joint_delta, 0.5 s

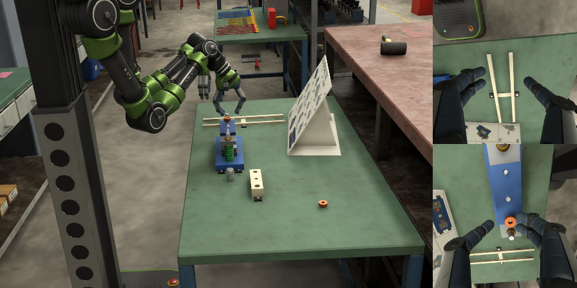R joints -53 18 100 -31 -92 -134, 434 159 168, 0 0 -100, -100 2 0, 36, tips 0 -27 146, 12 26 147, -12 26 147. L joints 35 -8 128 -27 -89 -142, 339 462 140, 0 -1 -100, 18 98 -1, 65, tips 0 42 145, 12 -40 146, -12 -40 146. Torso joints 714. Base. Camera 440 -1569 822, -3 91 -41, 100 1 -6

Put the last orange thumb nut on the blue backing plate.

R657459548534529441501t500500500i500501500m500501500 L501500500501500499501t500500500i500500500m500500500 B500500500
